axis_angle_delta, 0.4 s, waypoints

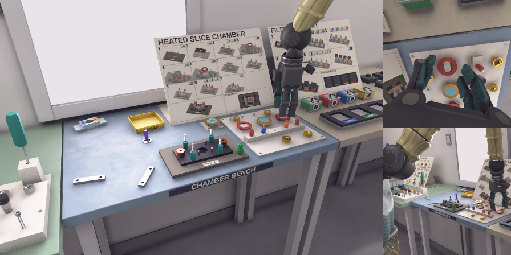R 448 -601 45, 1 0 -100, -46 89 0, 60. Base. Camera 298 285 440, 44 -76 -48, -87 -49 -2

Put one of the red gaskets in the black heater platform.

position: 0.1 0.0 -1.9; rotation: -0.57 0.37 -0.73 0.7
base: 0.0 0.0 0.0
